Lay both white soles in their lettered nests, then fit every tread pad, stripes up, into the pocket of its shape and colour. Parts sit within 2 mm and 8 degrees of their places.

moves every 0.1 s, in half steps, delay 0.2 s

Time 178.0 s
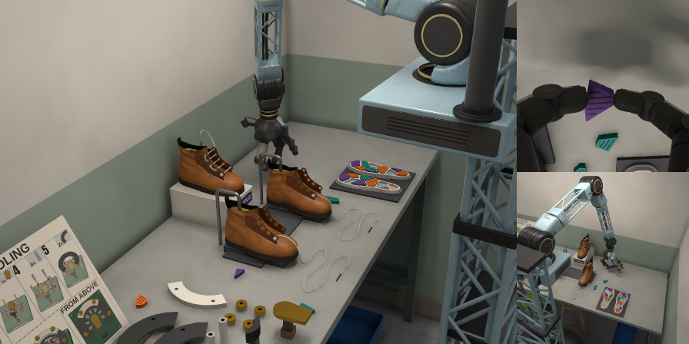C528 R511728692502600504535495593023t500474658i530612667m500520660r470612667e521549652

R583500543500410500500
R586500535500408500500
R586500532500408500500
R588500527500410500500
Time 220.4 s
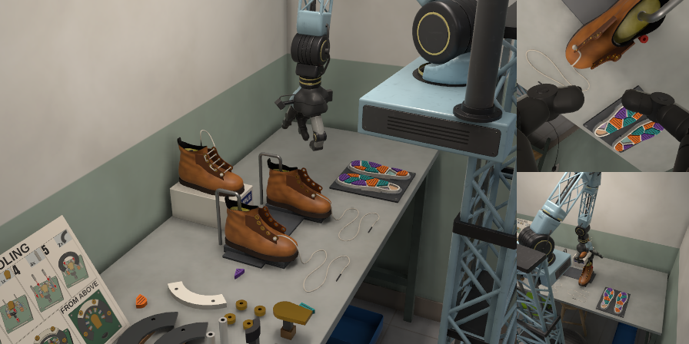C528 R529685631500600505460496592036t500469658i530620661m500529660r470624657e549503640

R420498409499458503500i500503497
R425500406498458501500i500503497
R429500404498460501500i500503497
R433500404498462501500
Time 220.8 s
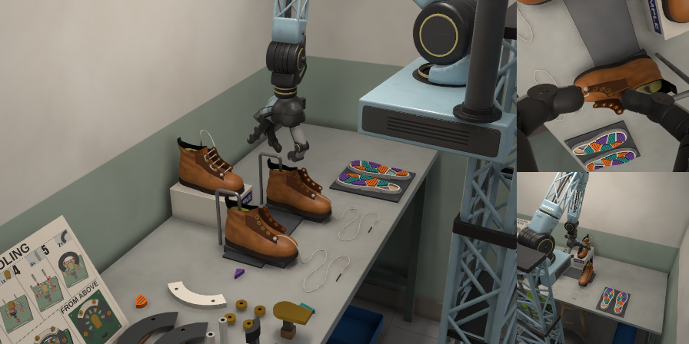C528 R512684612498600504434495575036t500469658i530617663m500529660r470624657e536504628

R438500404498464501500
R441508402498468501500
R445518400499470503500i500506495
R449536400501474502500
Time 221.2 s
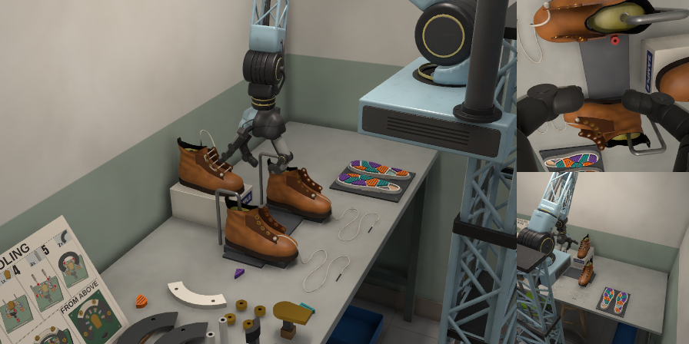C528 R498685592497600503416496554036t500469658i530615665m500529660r470624657e526508619

R454550400500478500500
R460564408498484501500i500505496
R469574419498490501500i500505496
R481582442499494503500i500505496e435584470
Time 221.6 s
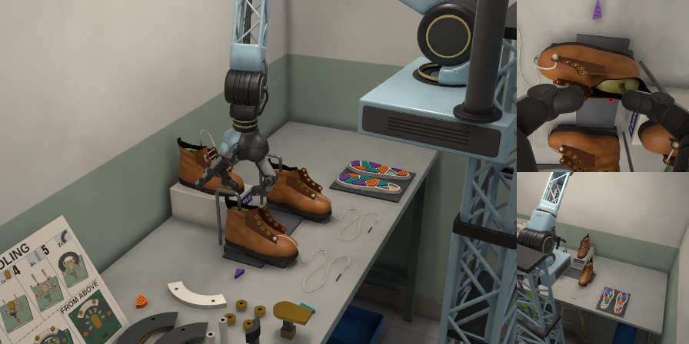C528 R488693571497600503408496538036t500469658i530618663m500529660r470624657e511520609

R489588467i500504496
R497590490
R500588500
R500584500
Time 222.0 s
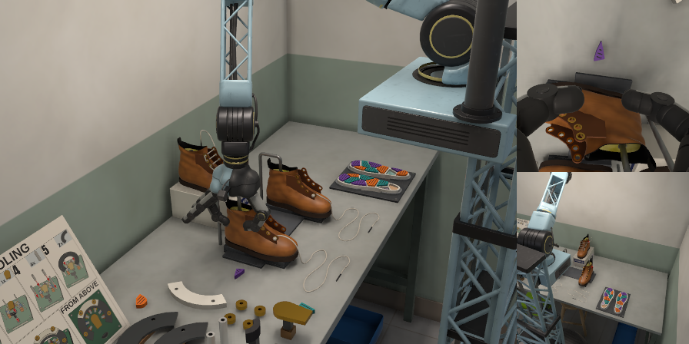C528 R484711560496600502406496534036t500469658i530623659m500529660r470624657e498538604

R501580502e474584515
R501570502e480576518
R501560502e484566513
R500544500e490548510
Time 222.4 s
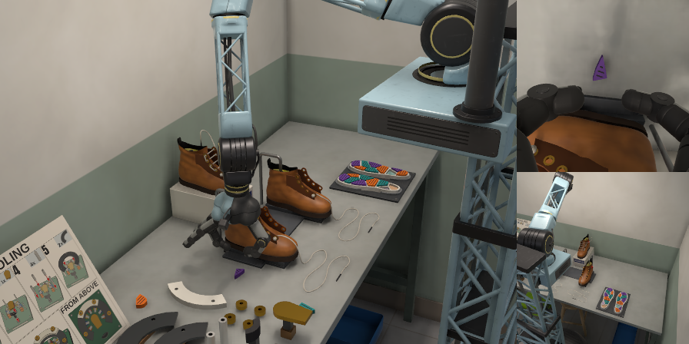C528 R484729560496600502406496535036t500469658i530624657m500529660r470624657e492556606

R500530500e494534506
R500516500500500500500e498518508
Re499508503
hold
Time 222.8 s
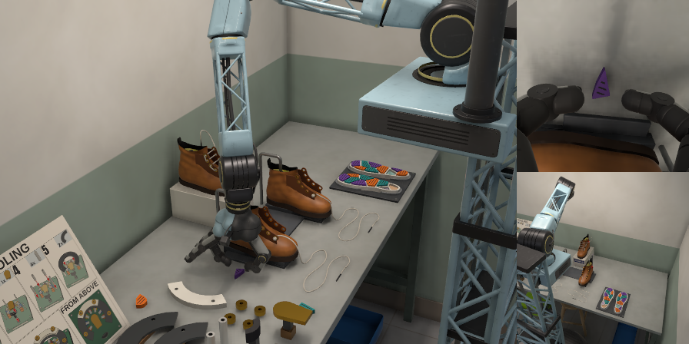C528 R484738560496600502406495535036t500469658i530624657m500529660r470624657e490563607

hold
R500506500m500499500
R500514500t500504500m500495500
R500514500500498500500t500505500
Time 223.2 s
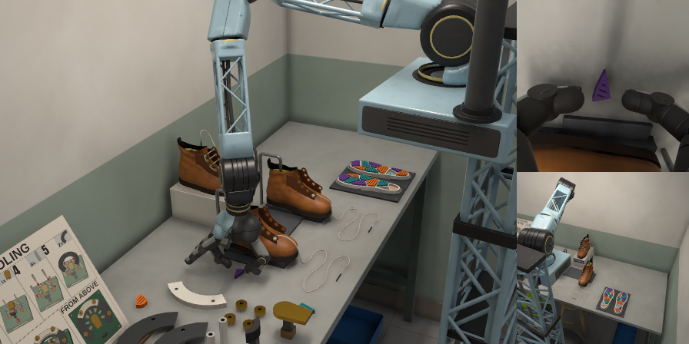C528 R484738560496600502406495535036t500469658i530624657m500529660r470624657e490564607

R500506500m500495500
Rt500503500m500495500
Rt500503500m500495500
Rm500495500
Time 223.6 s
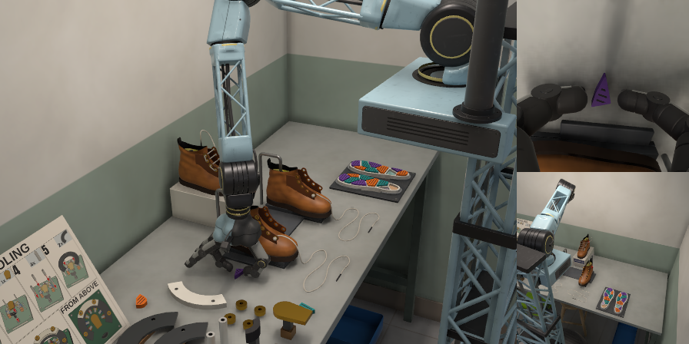C528 R484740560496600502406495534027t500474658i530624657m500524660r470624657e490566607

R500502500t500503500m500495500
Rt500504500m500495500
Rt500504500m500495500
Rt500505499m500495499
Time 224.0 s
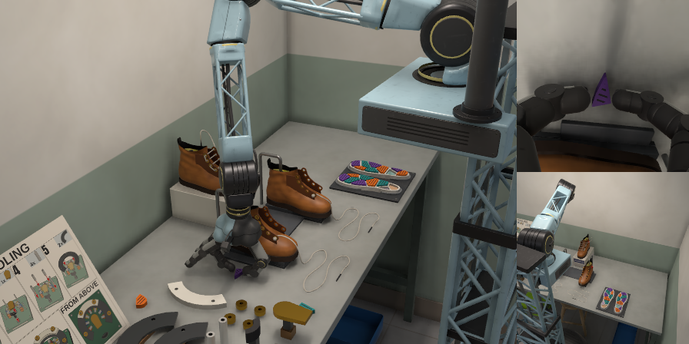C528 R484740560496600502406495534018t500476658i530624657m500518660r470624657e490566607

Rt500505499m500495499
Rm500495500
Rt500500499m500498499
Rt500502498i500495505m500495497r500496504
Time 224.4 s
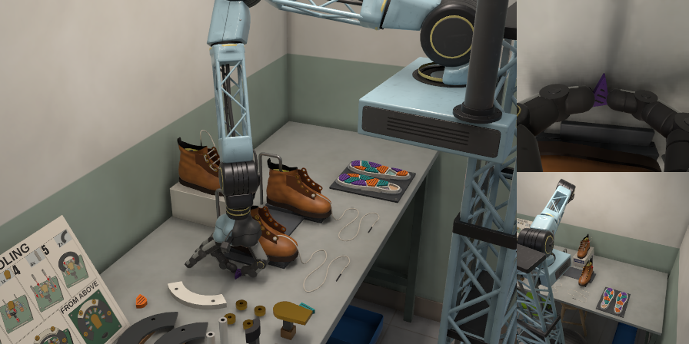C528 R484740560496600502406495534010t500480659i530624657m500514661r470624657e490566607

Ri500493506r500493506
Rt500504498i500493506m500494497r500493506
Ri500492506r500492506
Ri500492506r500492506
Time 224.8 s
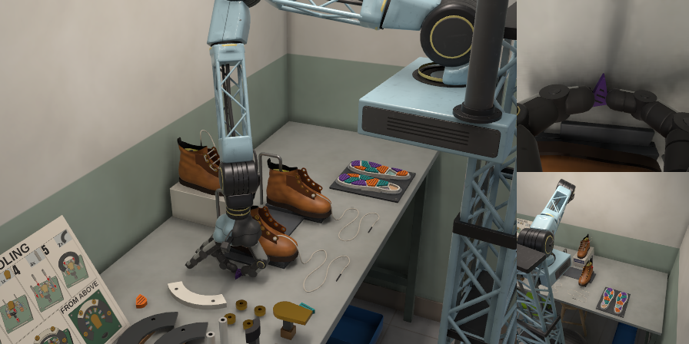C528 R484740560496600502406495534010t500480658i530620661m500513660r470620661e490566607

Ri500492506r500492506
Ri500492505r500492505
Ri500494504r500492505
hold
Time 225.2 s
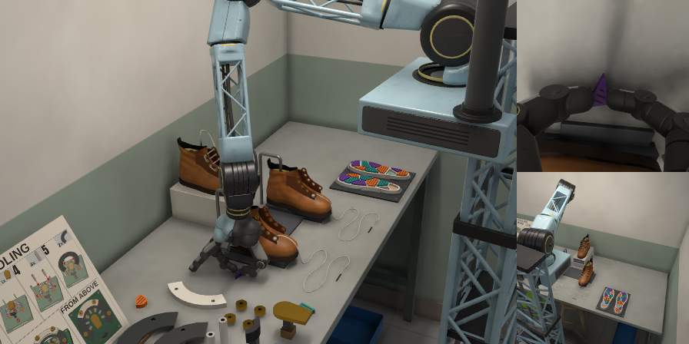C528 R484740560496600502406495534010t500480658i530611668m500513660r470611668e490566607

Ri500496502r500494503
hold
R500498500
R500490500i500498501m500495498
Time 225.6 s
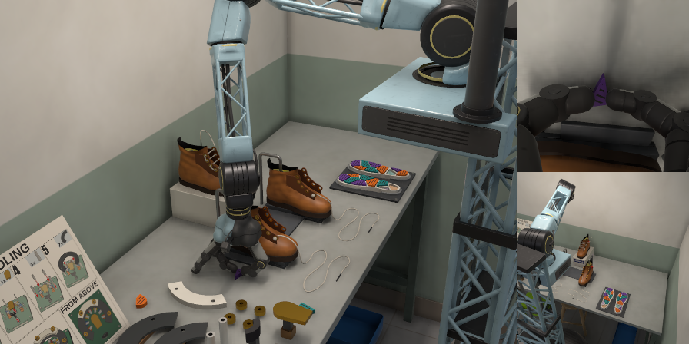C528 R484740560496600502406495534010t500480658i530604672m500513660r470603672e490566607

R500478500t500503498i500501499r500503499
R500458500i500503498m500496498r500505498
R500440500t500503499i500505497r500506497
R500424500i500505497r500505497e520424496
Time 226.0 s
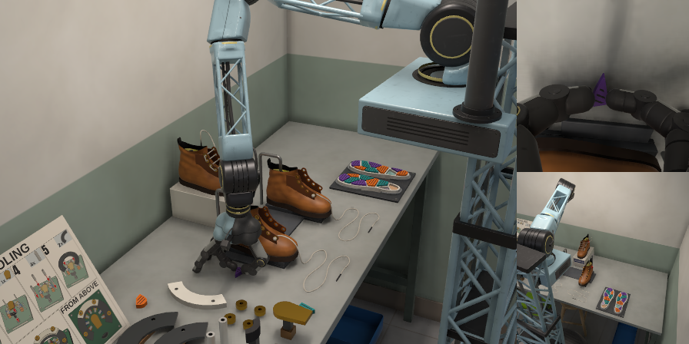C528 R484737560496600502406495534010t500480658i530603672m500513661r470603672e491561606

R500414500i500504497r500504497
R501404502i500504498r500504497
R502398503i500503498
R507396517499502498500i500502499e553396505
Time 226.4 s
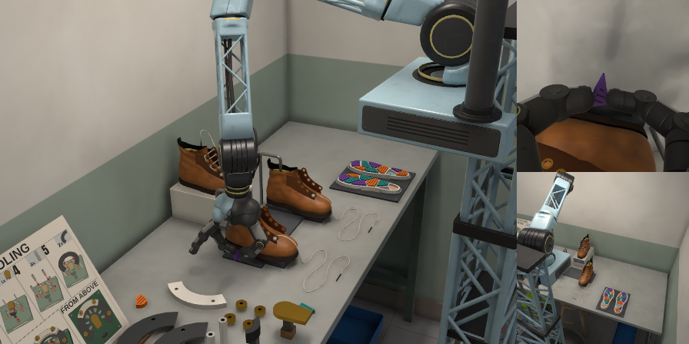C528 R484721560495600502406495534010t500480659i530608669m500513661r470609669e496543604

R513396536499504498500i500501499r500502499
R525400562499506498500
R532406578500510500500i500502499
R540420590502516499500
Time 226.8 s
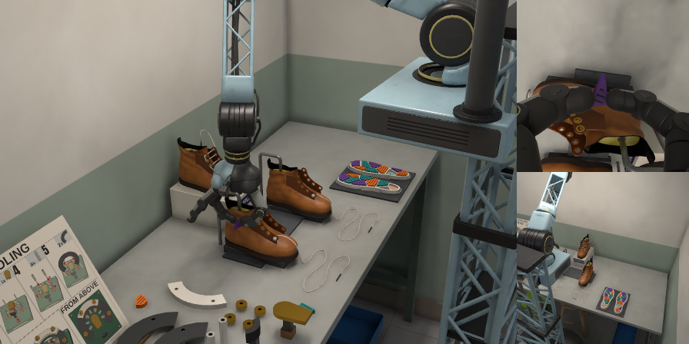C528 R486699565495600502407495536010t500480659i530611667m500513661r470612667e510521607

R546432596501520497500
R551450595499522498500
R555468595499526498500
R559486593500530500500
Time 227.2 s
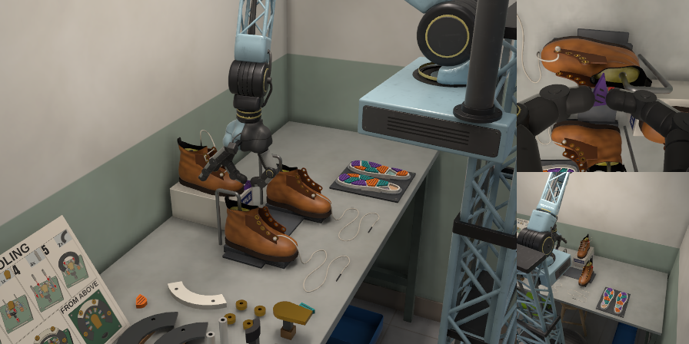C528 R494682583496600502412495546010t500480659i530613666m500513661r470612667e528505617

R562496591502532499500
R565500588501534497500
R569500588499534498500
R573500587500536500500
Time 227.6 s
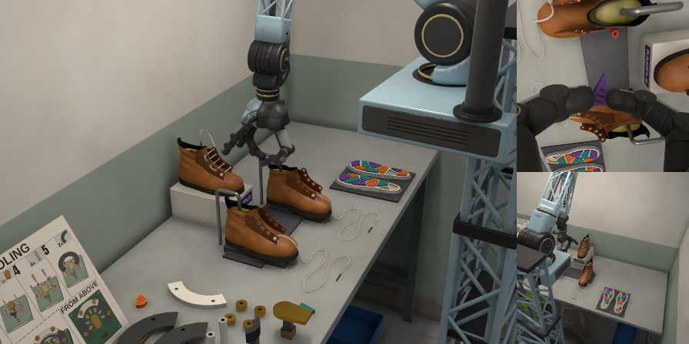C528 R507679603496600503424495564010t500480659i530613666m500513661r470612667e538500624

R576502584502536499500
R579512580502538499500e540502547
R580522579502538499500e537514559
R582536574500534500500e536530574
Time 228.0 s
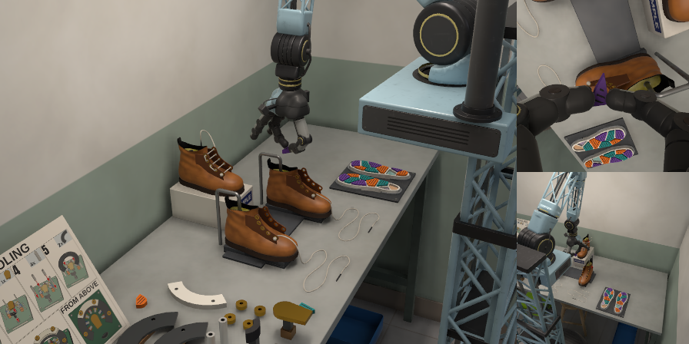C528 R522680620498600504443496582010t500480659i530613666m500513661r470612667e548498632

R580546566500532500500e537542583
R581556563502532499500e542556596
R589568565502534499500e547570602
R596580566500532500500e548582604
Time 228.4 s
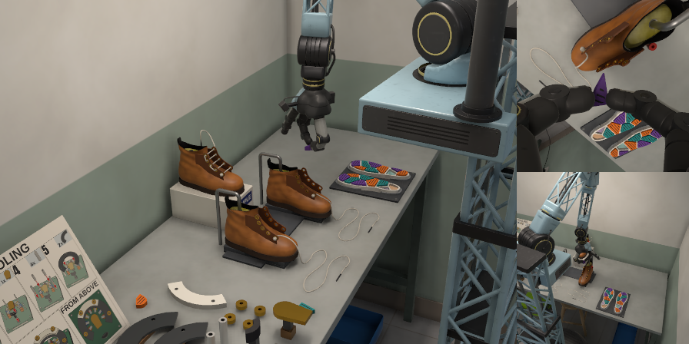C528 R539688635498600504466496594010t500480659i530613666m500513661r470612667e556506650

R599588564500530500500e544590597
R601588558502528499500e541590587
R602586553502526499500e552592581
R605582549503522501500e581590581
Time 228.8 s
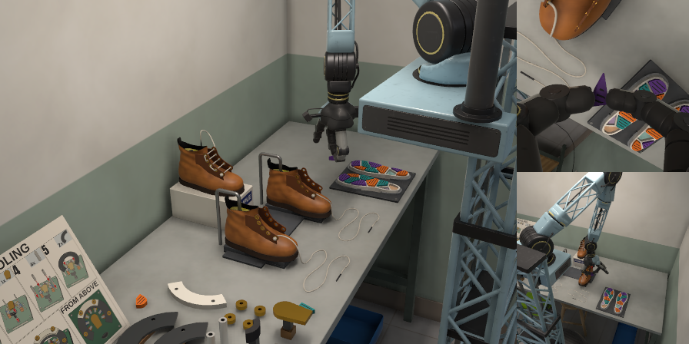C528 R559705649500600504488496599010t500480659i530613666m500513661r470612667e566525670

R609580547503518501500e606588576
R606572539500514500500
R596562534500510500500
R573548524502506499500
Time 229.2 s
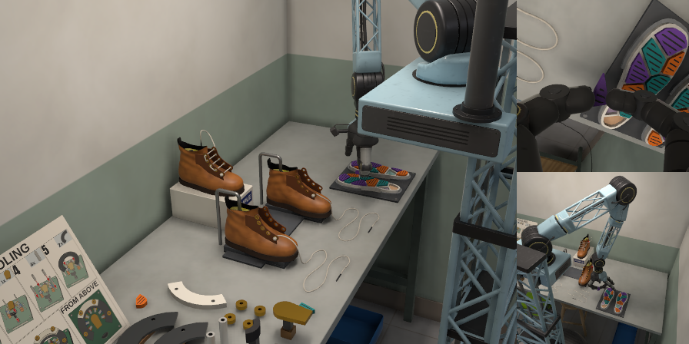C528 R582723659500600504503496600010t500480659i530613666m500513661r470612667e586543686

R543532513502504499500
R519518505
hold
hold
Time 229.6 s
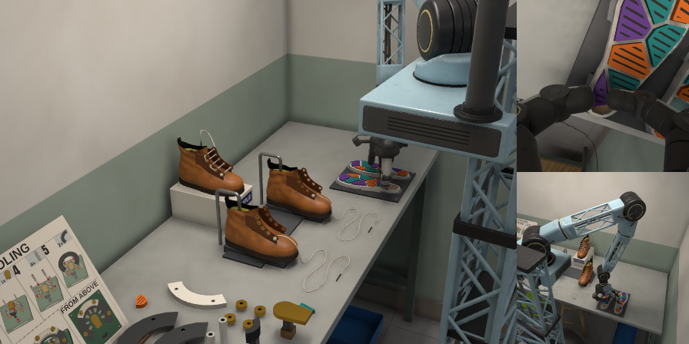C528 R595732663500600504508496600010t500480659i530613666m500513661r470612667e598551690

hold
hold
R500506500501500502500
R500510500500500504500
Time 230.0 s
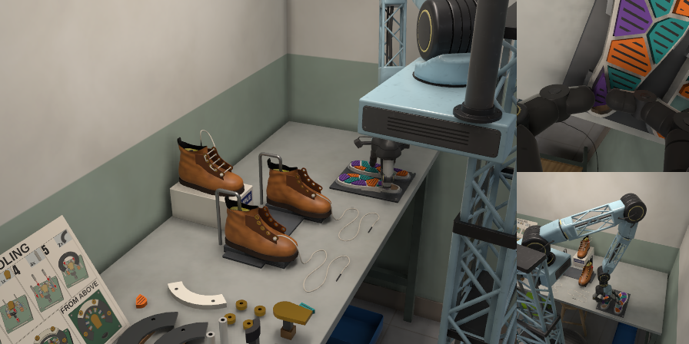C528 R595732663501600504508496600010t500480659i530613666m500513661r470612667e598551690

R500512500
R500508500
R499508498
R499508498
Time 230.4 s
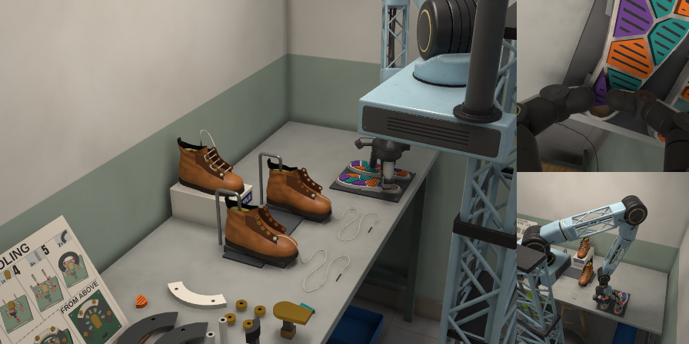C528 R595734663499600504508496600010t500480659i530613666m500513661r470612667e601554691

hold
hold
hold
hold
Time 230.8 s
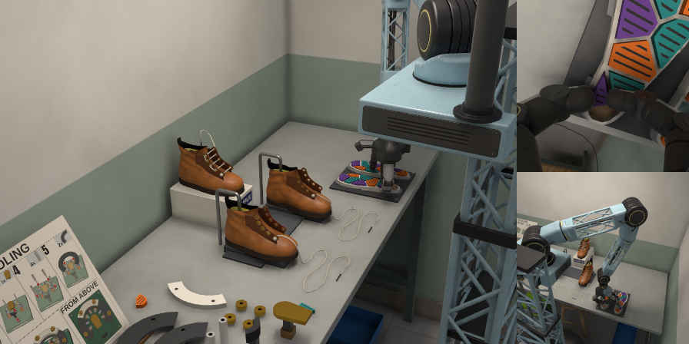C528 R595735663499600505508496600010t500480659i530613666m500513661r470612667e601555692

R500500500t500501499m500498499
R500502500t500501500m500499500
Rt500499500m500501500
hold
R500500500t500498500m500502500
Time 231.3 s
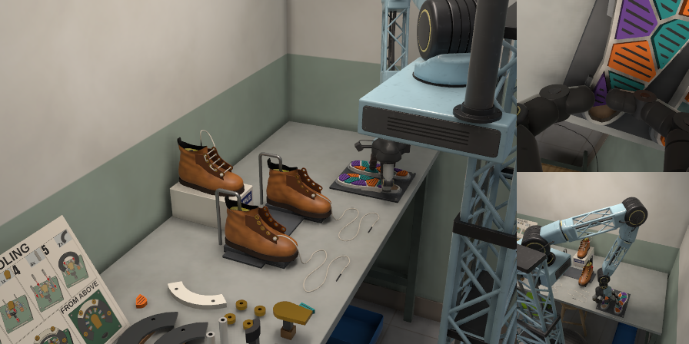C528 R595735663499600505508496600010t500480659i530613666m500513661r470612667e601555692

R500496500t500498500m500502500
R500488500t500495500i500501500m500506500r500501499
R497478499t500493500i500506496m500510500r500506495
R492460498t500490501i500508493m500512500r500509493
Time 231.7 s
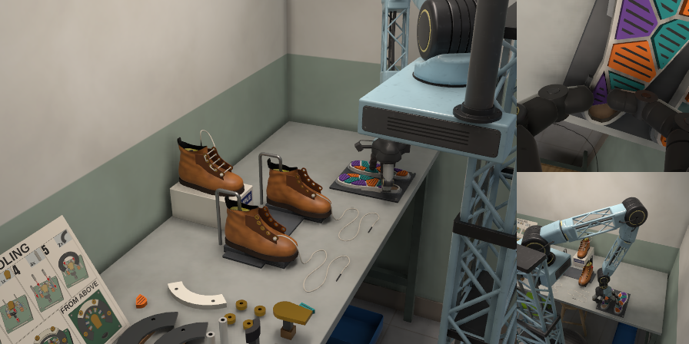C528 R595735663499600505508496600014t500478659i530613666m500515661r470612667e601554691

R483442494500496500500t500489500i500508493m500512500r500509493
R457426485499492503500t500492500i500506494m500509500r500507495
R427414476500490504500t500496500i500504496r500504496
R405404468500486504500t500500499i500503498
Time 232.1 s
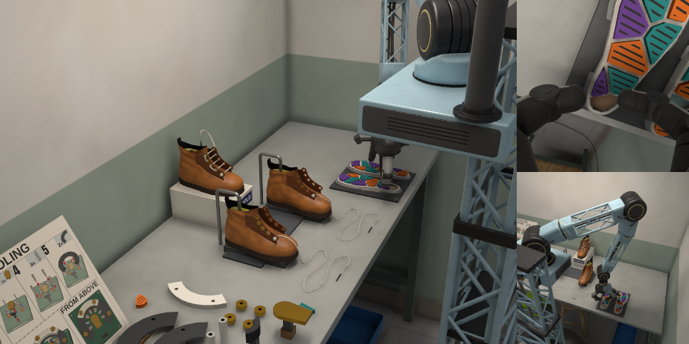C528 R592725662498600505506495600037t500468659i530621660m500528661r470621660e597542687

R394398461500482504500r500501499
R393396459498482505500
R397398459498484505500e444392407
R399402458498484505500
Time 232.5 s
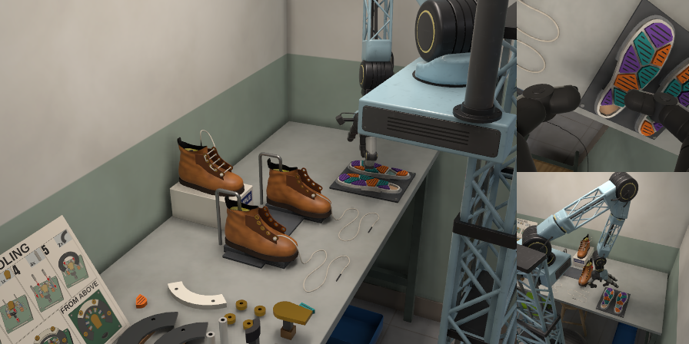C528 R572705655494600505495495600042t500466658i530625656m500532661r470624657e581519671

R399404453498482505500
R397410450497482506500
R396418448497482506500
R398432449497482506500
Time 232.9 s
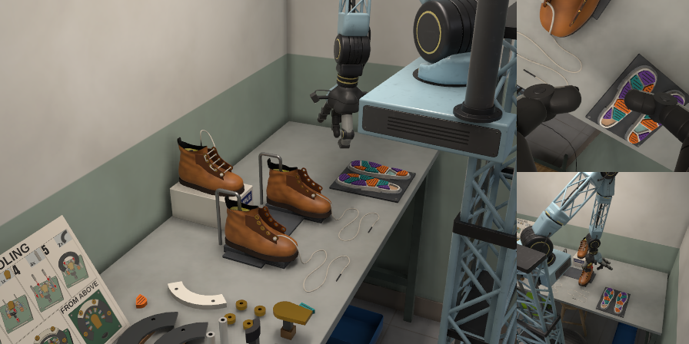C528 R551684646490599504484495599042t500467658i530625657m500532661r470624657e570498648

R398446447499482507500
R398466444499482507500
R401484441497482506500
R404496439497482506500
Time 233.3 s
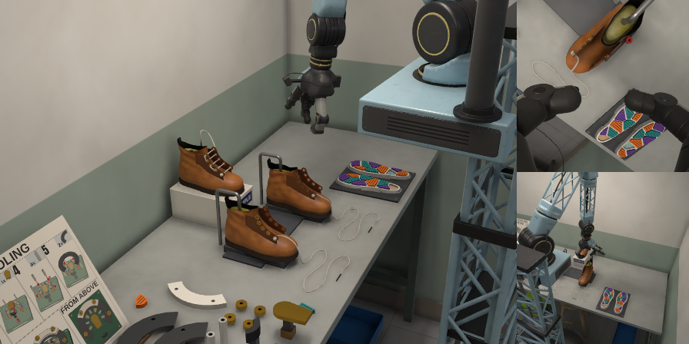C528 R530671635486599501471495596042t500467658i530625657m500532661r470624657e561489629

R404498439497482506500
R407498435497482506500
R408500432497482506500
R409500431497484506500
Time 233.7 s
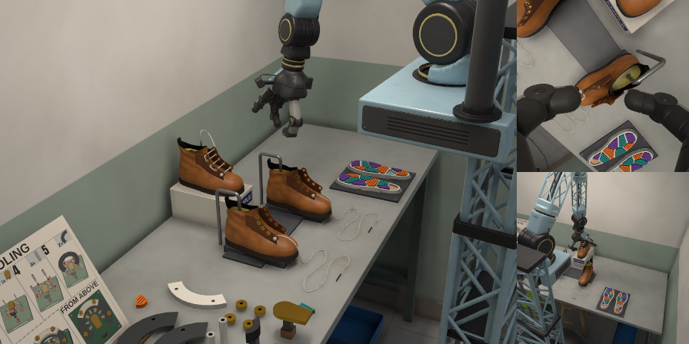C528 R509670622482598497459495591042t500467658i530625657m500532661r470624657e550490620

R409500431497484506500
R412500428497482506500
R414502427497482506500
R415512426497482506500
